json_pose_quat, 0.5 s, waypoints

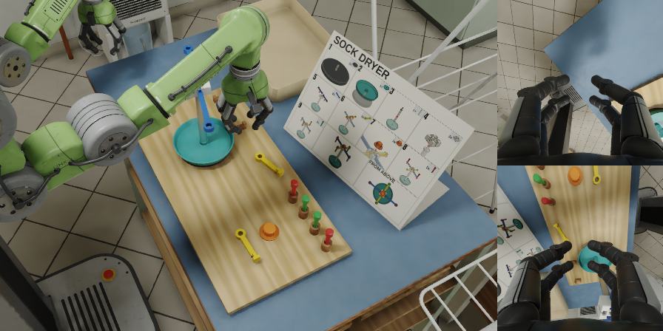R 548 -127 249, 0 2 -100, -98 18 0, 22, tips 18 -19 146, 18 19 147, -18 19 147, -18 -19 147. L 383 374 152, 0 0 -100, 82 -58 0, 31, tips 19 24 147, 18 -24 147, -18 -24 147, -18 24 147. Base. Camera 190 -810 1108, 29 53 -80, 88 -47 0
{"right": {"position": [0.548, -0.127, 0.249], "rotation": [0.009, -0.641, 0.768, 0.009], "gripper": 0.022, "thumb": [0.018, -0.019, 0.146], "index": [0.018, 0.019, 0.147], "middle": [-0.018, 0.019, 0.147], "ring": [-0.018, -0.019, 0.147]}, "left": {"position": [0.383, 0.374, 0.152], "rotation": [0.000, 0.888, 0.460, -0.002], "gripper": 0.031, "thumb": [0.019, 0.024, 0.147], "index": [0.018, -0.024, 0.147], "middle": [-0.018, -0.024, 0.147], "ring": [-0.018, 0.024, 0.147]}, "base": [0.000, 0.000, 0.000]}

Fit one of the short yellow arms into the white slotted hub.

{"right": {"position": [0.479, -0.269, 0.112], "rotation": [-0.001, -0.703, 0.712, 0.001]}, "left": {"thumb": [0.019, 0.023, 0.147], "index": [0.018, -0.023, 0.146], "middle": [-0.018, -0.025, 0.148]}}
